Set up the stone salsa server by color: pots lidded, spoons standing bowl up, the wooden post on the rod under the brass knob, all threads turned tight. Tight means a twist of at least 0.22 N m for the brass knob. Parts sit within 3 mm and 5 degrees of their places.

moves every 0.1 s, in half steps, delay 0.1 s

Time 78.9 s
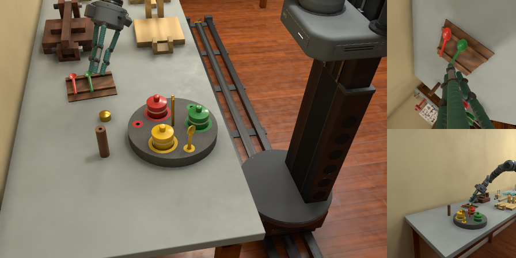C543 R425677502478575438496563578024e493592550

R488518499
R497508497
hold
hold
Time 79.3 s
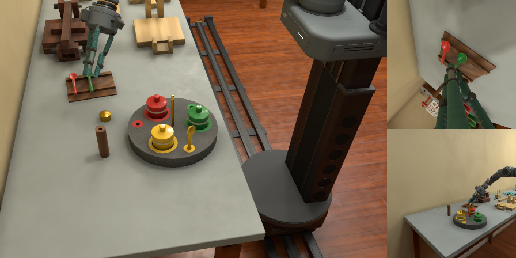C543 R421681504478572434498567574024e491602552

hold
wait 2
R499500498
hold
hold
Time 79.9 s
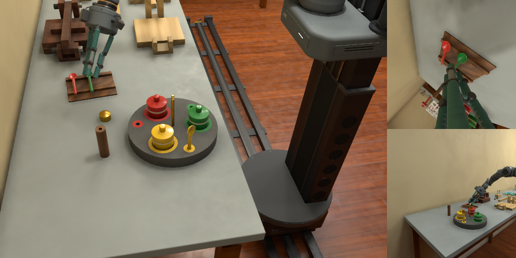C543 R421681503478572434498567574024e491602552

hold
R498510496498500501500
R496520495496500502500
R497526497
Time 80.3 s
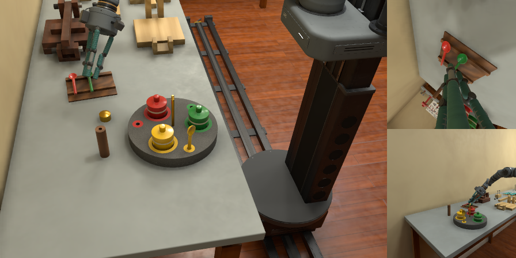C543 R421682503478572434498568574024e490603551

R497524499
hold
R500504500
hold
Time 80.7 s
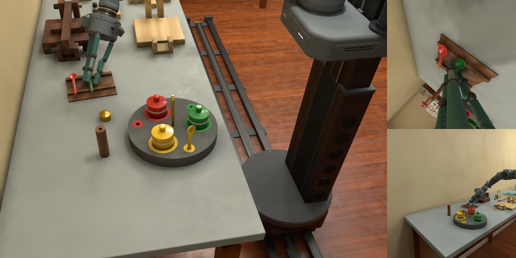C543 R420686502477571433498568573024e490608551

hold
hold
hold
R500500500499500498484
R500502500
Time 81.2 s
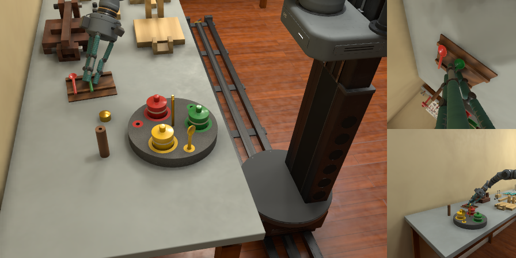C543 R420686503477571433498568573024e490608551

R500502500500500500500
hold
hold
hold
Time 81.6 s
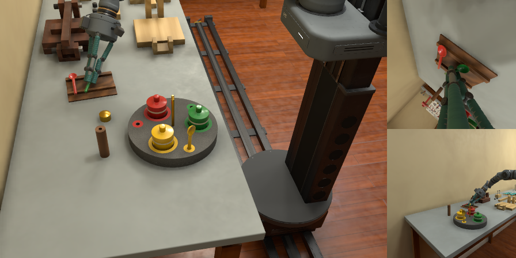C543 R420686503478571433498568573011e490608551

hold
R500500500500500500505
R502488499
R503466497501502497500
R514458492505512487500
R535468480510526474500
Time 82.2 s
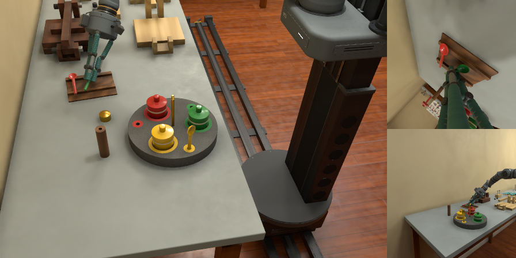C543 R420683502478571433499568573011e490604551

R552480474514536463500
R559486476515538460500
R561488475515536460500
R561488475516536458500
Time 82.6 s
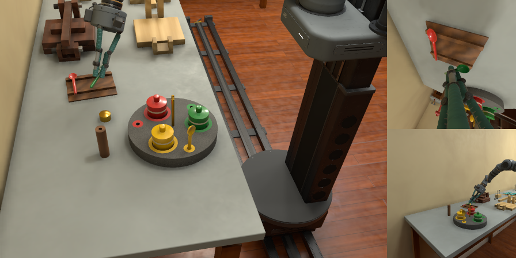C543 R430678498481581445533558575011e493586543

R562488477516538458500
R562488477516538458500
R563488478517538460500
R563488478517540460500
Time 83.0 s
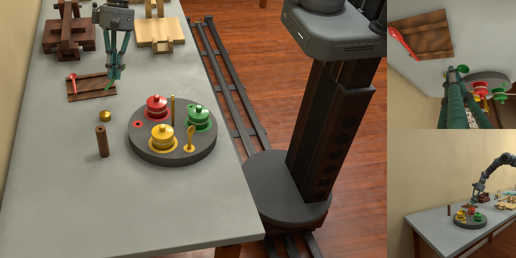C543 R443675493494590458567535565011e496575532

R564488476516540458500
R562488477514538459500
R562488477514538459500
R562486477515538460500
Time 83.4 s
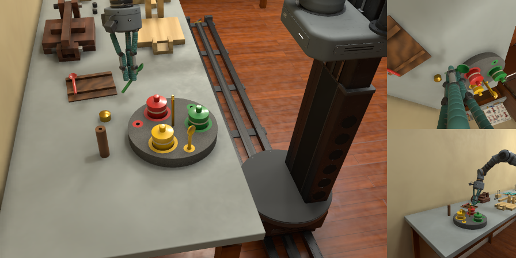C543 R457672488511594468590505544011e498572523

R564486476517538460500
R564486476516538458500
R564486476514540459500
R564486476514540459500
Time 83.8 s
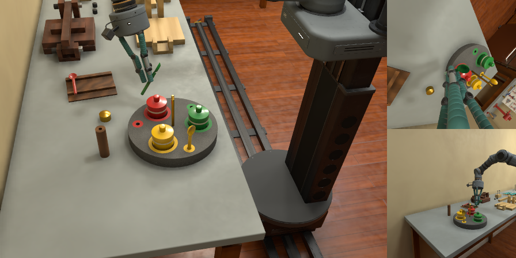C543 R471669482530591472595473515011e498573517

R561486475513538461500
R561486475513538461500
R563488474514538459500
R563490474514538459500
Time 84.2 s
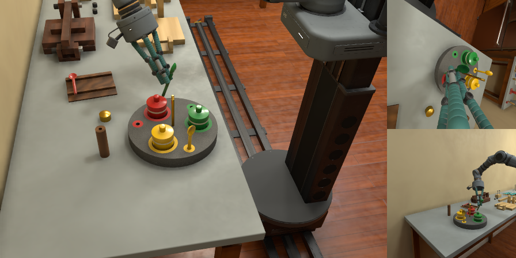C543 R484666477548583470583446484011e498575514

R558496478513536461500
R549504482511532466500
R536512488509522476500
R521522493505512487500
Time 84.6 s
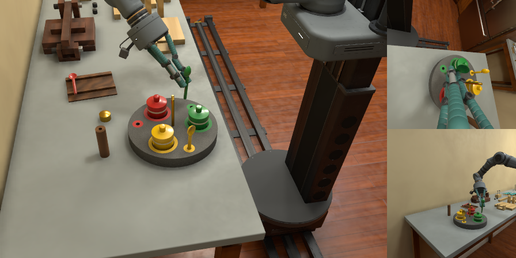C543 R497665472561570463556429458011e497577513

R510520498
R503512501
hold
hold
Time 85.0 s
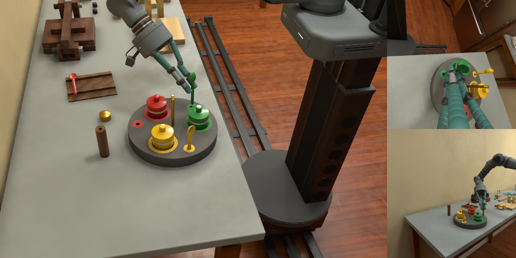C543 R500668471563567461550426454011e496580512

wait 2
R500502500
R501506497498500501500
R501510497
R500512500
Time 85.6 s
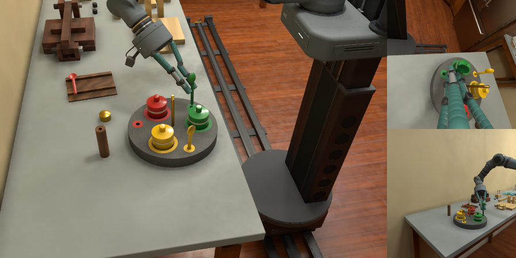C543 R500669471563567461550427454011e496580512

R500512500
R500510500
R500510500
R498510501
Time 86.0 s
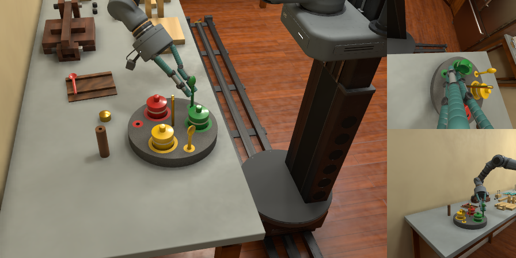C543 R500672471563567460550426454011e495582512

R498512501
R500512500
R500512500
R500510500
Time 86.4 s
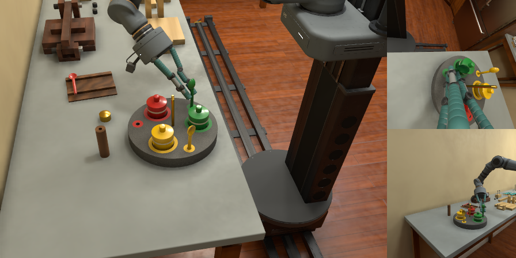C543 R500674471563567460550426454011e494583512

R500510500
R500510500
R500508500
hold
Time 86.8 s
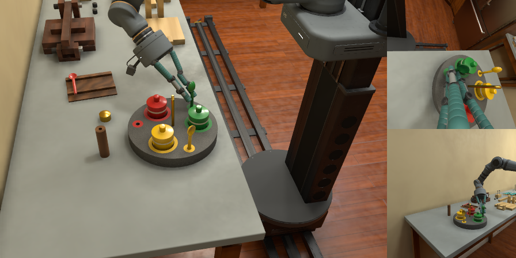C543 R500676471563567460550426454011e494585512

hold
hold
R500500500500500500510
hold
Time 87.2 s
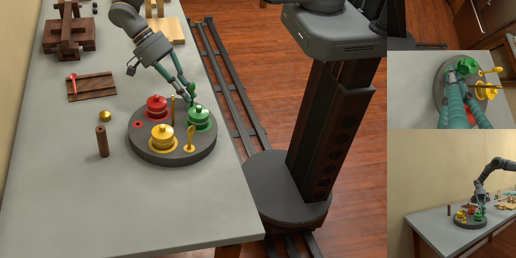C543 R500677471563567460550427454012e494585512

hold
hold
R492496506
R472488517
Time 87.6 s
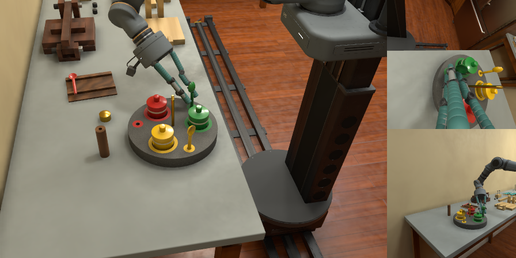C543 R500677471563567460550426454021e494585512

R450482531497502508500
R434482538494506520500
R424486541492510532500
R418494537491510535500
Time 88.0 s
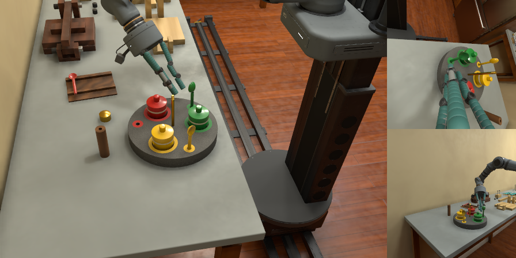C543 R488673478554572457556431455021e493584517

R415500531491510535500
R412502529491510535500
R411502527491510535500
R409502528492512536500
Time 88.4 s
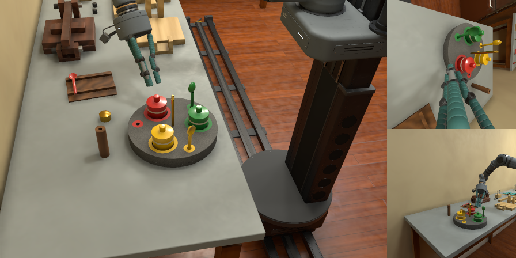C543 R469673485531580449569444454021e494579526

R409504526492512536500
R409504526492510536500
R409504526492510536500
R410504525492512536500
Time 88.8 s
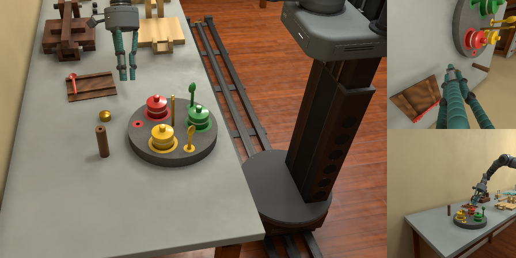C543 R450674490505582442578461452021e493578533

R410504525490512537500
R410504523490510535500
R409508521491510535500
R407512518492512536500
